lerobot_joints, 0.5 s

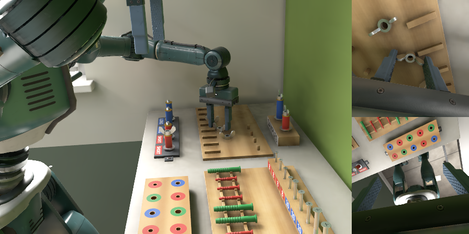R joints 113 20 -68 97 -62 115 -92, 349 -50 1229, 0 0 -100, 0 -100 0, 110. L joints 49 72 -56 99 78 -86 89, 422 418 879, 0 0 -100, -91 41 0, 46. Torso joints 402. Base. Camera 512 -681 1333, -19 92 -36, 98 18 -7
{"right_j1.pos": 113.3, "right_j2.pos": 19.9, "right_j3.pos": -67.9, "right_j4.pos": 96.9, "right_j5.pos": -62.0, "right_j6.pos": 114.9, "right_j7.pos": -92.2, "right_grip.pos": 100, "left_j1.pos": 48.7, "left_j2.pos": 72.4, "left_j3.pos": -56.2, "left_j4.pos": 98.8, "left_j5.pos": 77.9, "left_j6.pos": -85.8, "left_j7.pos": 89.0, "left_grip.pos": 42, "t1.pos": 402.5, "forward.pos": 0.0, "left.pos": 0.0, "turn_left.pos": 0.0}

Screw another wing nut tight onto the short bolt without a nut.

{"right_j1.pos": 113.3, "right_j2.pos": 20.0, "right_j3.pos": -67.9, "right_j4.pos": 97.0, "right_j5.pos": -62.0, "right_j6.pos": 114.9, "right_j7.pos": -92.2, "right_grip.pos": 100, "left_j1.pos": 49.6, "left_j2.pos": 77.3, "left_j3.pos": -53.7, "left_j4.pos": 106.6, "left_j5.pos": 81.2, "left_j6.pos": -88.9, "left_j7.pos": 99.9, "left_grip.pos": 33, "t1.pos": 402.5, "forward.pos": 0.0, "left.pos": 0.0, "turn_left.pos": 0.0}
